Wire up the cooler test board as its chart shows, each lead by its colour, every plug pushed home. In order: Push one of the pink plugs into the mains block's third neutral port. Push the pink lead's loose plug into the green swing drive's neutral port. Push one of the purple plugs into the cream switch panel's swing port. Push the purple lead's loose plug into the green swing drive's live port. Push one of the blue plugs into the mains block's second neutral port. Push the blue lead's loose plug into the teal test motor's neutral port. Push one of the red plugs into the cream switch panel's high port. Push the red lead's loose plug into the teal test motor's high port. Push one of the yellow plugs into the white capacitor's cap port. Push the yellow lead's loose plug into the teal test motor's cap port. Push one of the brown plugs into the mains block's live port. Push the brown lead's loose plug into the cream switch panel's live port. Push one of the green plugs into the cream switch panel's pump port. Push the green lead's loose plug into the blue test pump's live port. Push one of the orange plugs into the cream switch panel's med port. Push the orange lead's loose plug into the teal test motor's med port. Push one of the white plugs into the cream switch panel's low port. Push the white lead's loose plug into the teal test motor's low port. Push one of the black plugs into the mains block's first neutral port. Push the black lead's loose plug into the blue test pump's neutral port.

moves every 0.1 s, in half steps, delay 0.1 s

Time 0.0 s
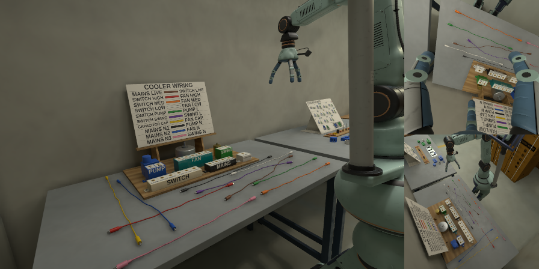C512 R604497514499600500408499462142t500418647i571541647m429541647e640428434

hold
B500501500
B499504502
B497508503
B495513504
B494517506
B493520508
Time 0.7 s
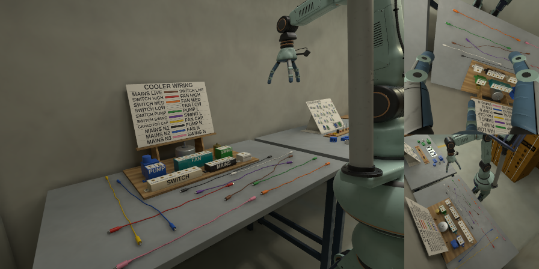C512 R601497511499600500408499461142t500418647i571541647m429541647e637428432

B492523509
B491526509
B489530511
B488532512
B488534512
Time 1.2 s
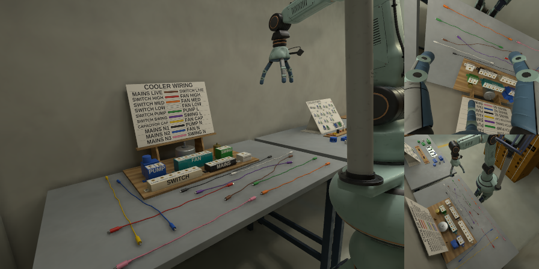C512 R587497500499600500409499458142t500418647i571541647m429541647e627428422

B488535513
B487537514
B487537514
B486538513
B486537513
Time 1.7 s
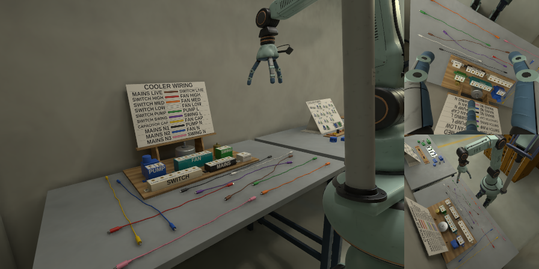C512 R568497482499600500412499453142t500418647i571541647m429541647e611428406

B487536513
B488535513
B488533513
B489531512
B490528510
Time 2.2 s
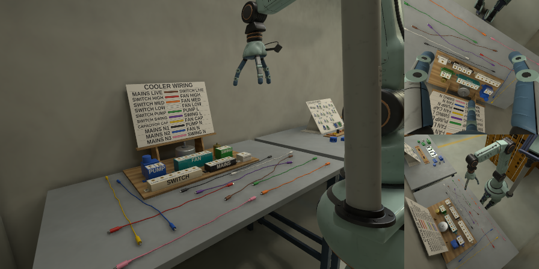C512 R550497464499600500414499449142t500418647i571541647m429541647e597428390

B491526509
B492523508
B493519507
B495515506
B496511504
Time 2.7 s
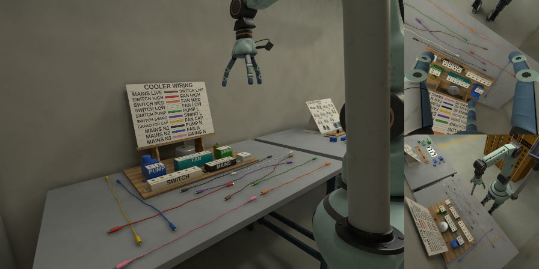C512 R537497450499600500416500446142t500418647i571541647m429541647e588428379

B497507503
hold
hold
hold
hold
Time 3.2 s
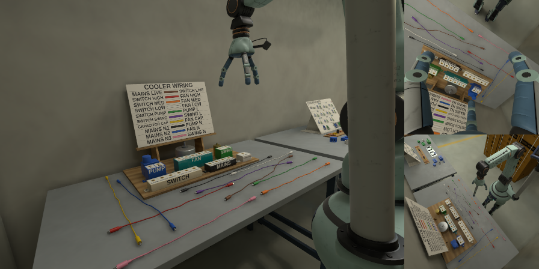C512 R535497447499600500416499445142t500418647i571541647m429541647e585428376

hold
E499500
E486494
E459483
E428470
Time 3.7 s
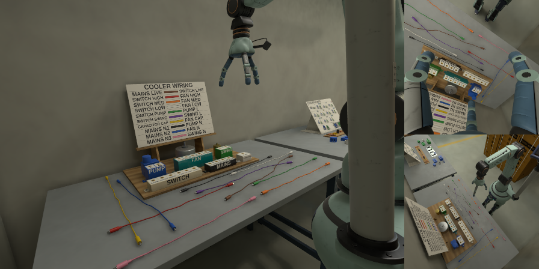C512 R535497447499600500416499445142t500418647i571541647m429541647e585428376

E407462
E406462
E427470
hold
hold
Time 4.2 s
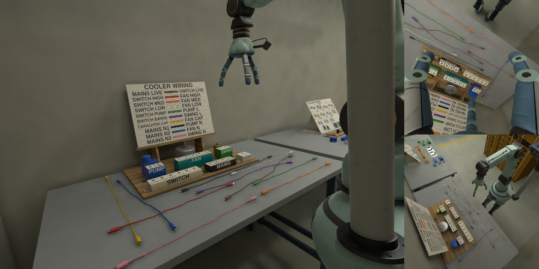C512 R535497447499600500416499445142t500418647i571541647m429541647e585428376

hold
hold
hold
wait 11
R497522492t500511500i491495500m509495500
R493546484501500498500t500512500i490494500m510494500
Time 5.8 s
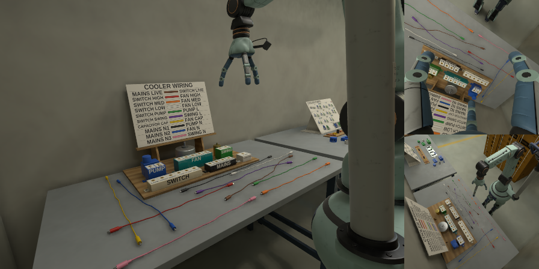C512 R535497447499600500416499445142t500418647i571541647m429541647e585428376

R492566477504500495500t500510499i491495499m509495499
R490582470506500491500t500507499i491495499m509495499
R488594465507500488500t500506500i490494500m510494500
R486600464510500487500t500506500i489494500m511494500
R486598464510498487500t500506500i489494500m511494500
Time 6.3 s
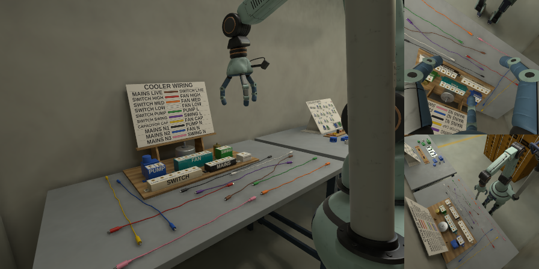C512 R532520439507600505417509445109t500435647i553531647m447531647e583429376

R488600465510498487500t500507500i490494500m510494500
R486602464510500487500t500508500i490494499m510494499
R486598464509500489500t500508500i490494495m510494495
R486600464509500489500t500509500i490494491m510494491
R486600464510500487500t500509500i488493488m512493488
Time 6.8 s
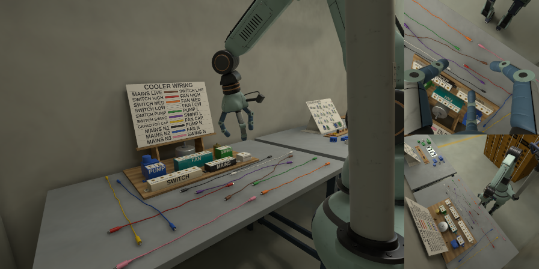C512 R530545430519597513419523446079t500446646i538522645m462522645e574431382

R486602466510500487500t500511496i489494491m511494491
R489602469510498487500t500512492i490494495m510494495
R497602475509498489500t500512489i492495498m509495498
R503604482509500489500t500513490i495497499m505497499
R513596494509500489500t500510494i495497500m505497500
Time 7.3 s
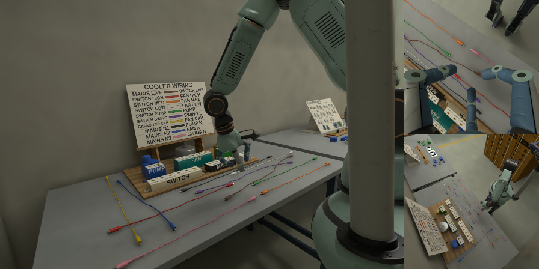C512 R528576421533592522424540449039t500466637i521512633m479512633e546446391

R519582508508500490500t500507497i496498500
R519562512504500495500t500505499
R517544511t500504500
R510522506t500506500
Rt500503499i498499498m503498498
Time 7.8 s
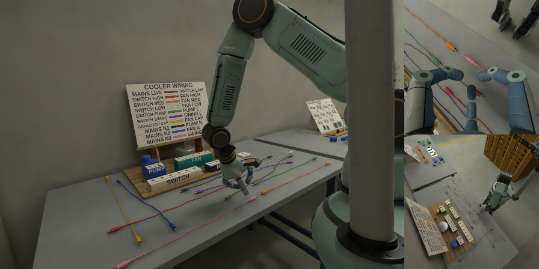C512 R532594423539588526426547451026t500476632i517510632m483510633e536456397

Rt500503500i500500501m501500500
Rt500501499i497498498m503498498
R502504501t500500501i500500501m499500500
R510518502501498498500t500501501i501501501m499501501
R519534506i502501501
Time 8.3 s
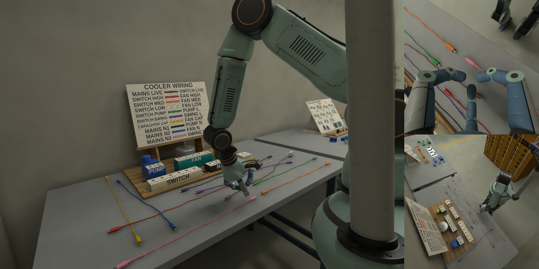C512 R533595423539588526427547451020t500480632i515509632m485508632e534458398

R523546507500498500500
R523552507
R516544504
R504528502
R502516501
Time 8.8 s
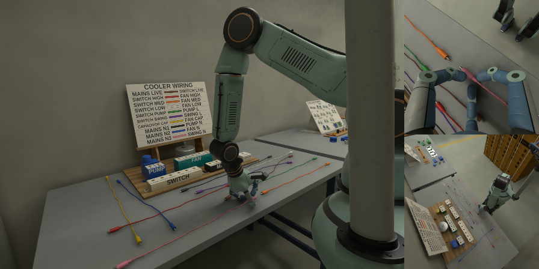C512 R538607424539588526427547450021t500481633i516509632m484509632e530466403

hold
Rm499502502
R502508501i501503502
Rt500505501i497500502m503500502
Rm504499501
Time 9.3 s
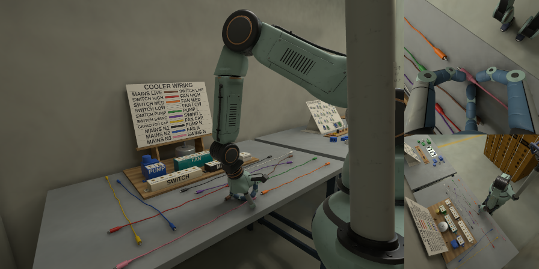C512 R538607424539588526427547450021t500481632i516508631m484508631e530466403

Ri496499501m504499501
Rt500504500i496498500m504498500
Ri496498500m504498500
Ri496498500m504498500
Rt500499501i496498500m504498500
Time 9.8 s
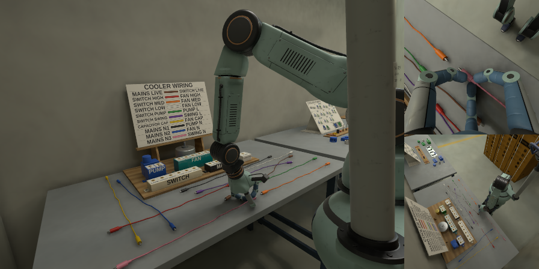C512 R539607424539588527428547450012t500483632i511506632m490506633e530466403

Ri500501500m501500500
Rt500504498i494497495m507497495
Rt500510495i488494490m513494489
R500504500t500513493i483492486m517492485
R496488498
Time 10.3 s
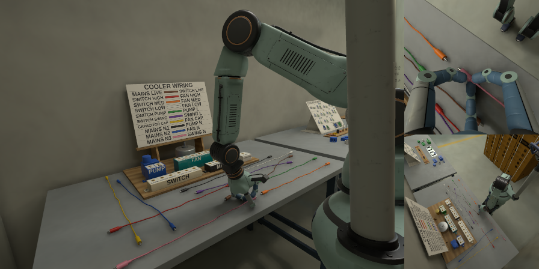C512 R538607424539588527427547450008t500484630i510504632m491504632e530467403

R494466498501502503500t500506499i483493487m517493487
R491438494500506506500t500506499
R493422495497512507500m518493486
R506408507495518511500t500507497i482493485m519493485
R523408522496520516500i481492485
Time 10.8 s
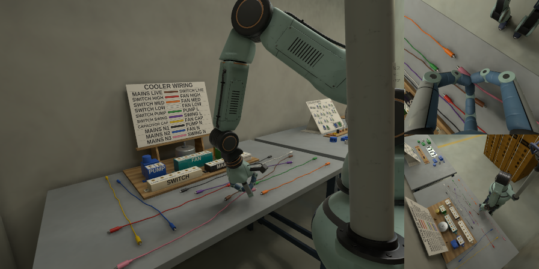C512 R537593423536590523422543454001t500491628i508502632m492501632e542451398

R548430547494522519500m519492484
R568462566492522519500t500507496i481492484m520492484
R578482575494524519500i480492483m520492483
R580494575495522522500t500508495
R578498573495520522500
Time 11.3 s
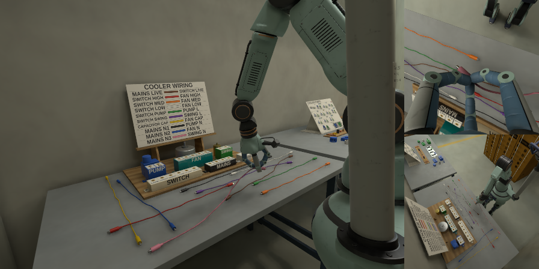C512 R552580439521597512407524471001t500491629i508501633m492501633e566441402

R577496572495520522500
R570496567495518522500
R564498560495516522500
R564498560497518523500
R565498563499518523500
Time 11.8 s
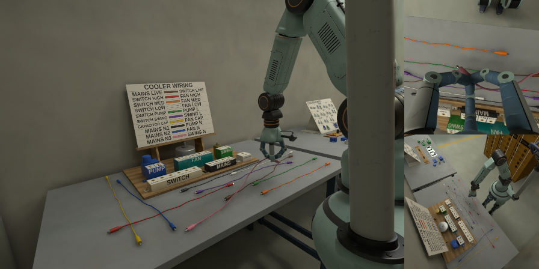C512 R570579456503600506401504487001t500491629i508501633m492501633e578441409

R570498567500518526500
R578498573501520529500
R580498575501520529500
R577498576503520529500
R571496581505520530500m521492483
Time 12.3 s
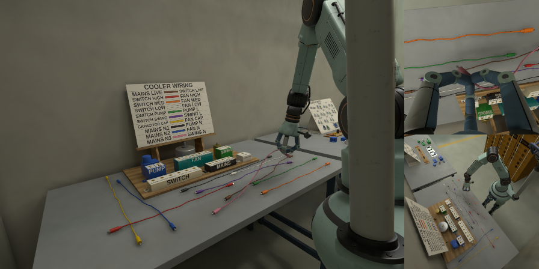C512 R592578478477597508403476508001t500491629i508501633m492501633e598449423

R555492583505522530500
R500486574507522531500
R444480559508522529500t500509495m521492482
R409478539510522530500
R394480522510522530500i479492482
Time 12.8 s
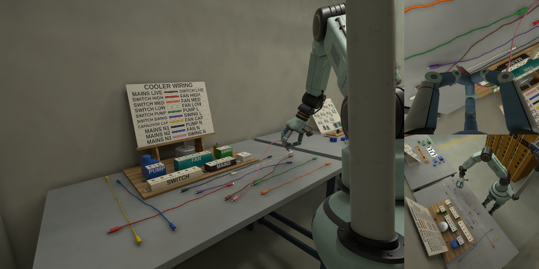C512 R595575497455588518415452523001t500491629i508501634m492501634e605456429

R390480516510524528500i479491482
R393480515513524527500
R389480513513524527500t500509494m521491481
R389482513513524527500
R388482515513524527500
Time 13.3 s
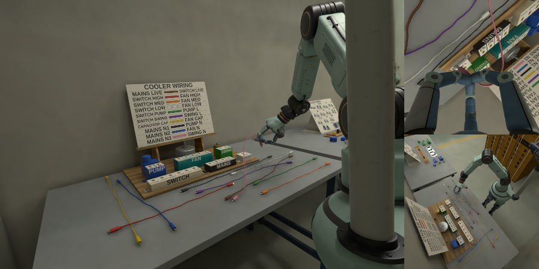C512 R566569503441571538437430534000t500492630i508501634m492501634e595454428

R391484518512524524500
R394492526511522520500
R399502537510520517500
R416520543506514511500
R435536543504508506500
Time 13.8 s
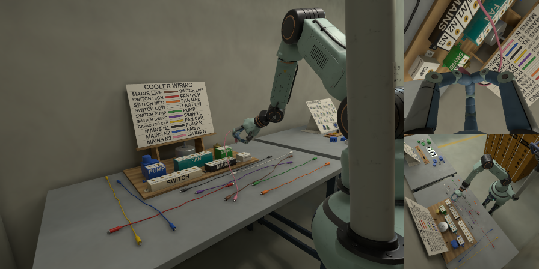C512 R537566512439554558460416536000t500492630i508501634m492501634e580458430

R461544527501504503500
R481542510
R492526499
hold
hold
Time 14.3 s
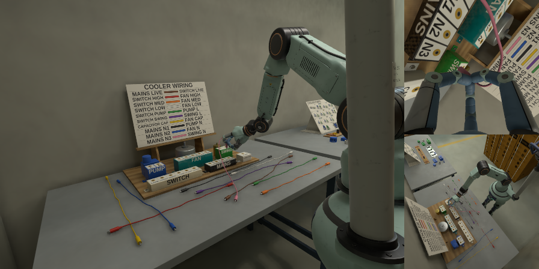C512 R528575519440551562464414536000t500492630i508501634m492501634e574468437

hold
R504516495502500501500
R509530493
R510540496
R508540497502500501500
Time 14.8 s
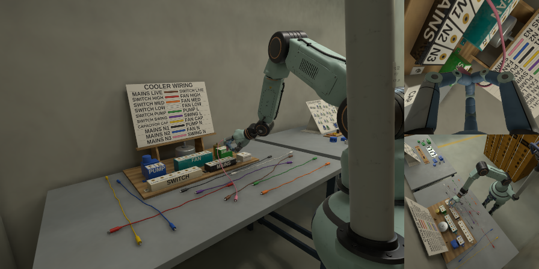C512 R530581518440550562464414536000t500492630i508501634m492501634e574472440

R503536497
R501528498
R500516500
R500512500
R500510500
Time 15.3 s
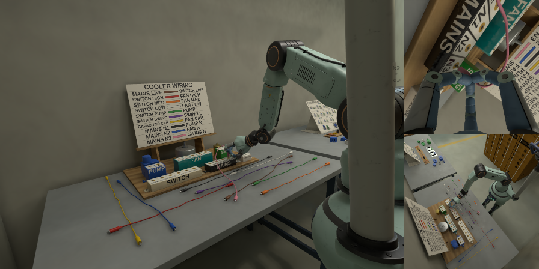C512 R530587517440550562465413535000t500492630i508501634m492501634e573477442

R500514500499500497500
R500518500497500497500
R498520499495500496500
R498522499m522490481
R500524500497500497500
